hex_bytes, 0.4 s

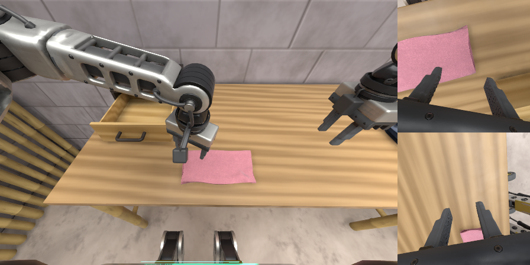R 355 268 236, 0 100 -1, 1 -1 -100, 40. L -24 319 223, -8 99 13, -90 -13 43, 70. Base. Head 0 48. Camera 1235, 0 74 67, 100 0 0

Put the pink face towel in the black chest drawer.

800800800800800800A377045999068DC8C35034DB800800800800800
